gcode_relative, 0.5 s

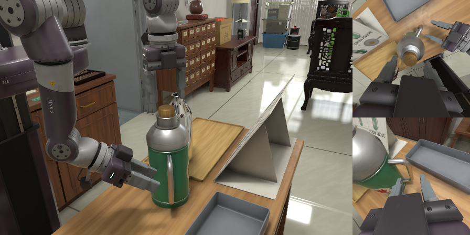R 485 5 142, 61 55 -57, 66 -75 -1, 44. L 470 114 322, 1 0 -100, -64 -76 -1, 69. Base. Camera 838 -469 565, -46 79 -40, 87 49 -3

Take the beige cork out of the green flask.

T1 G91 G1 X17.0 Y19.3 Z-17.0 A-0.4 B-0.2 C-1.0 S44.0
T2 G91 G1 X-3.1 Y2.9 Z-9.5 A0.0 B0.0 C0.2 S69.0
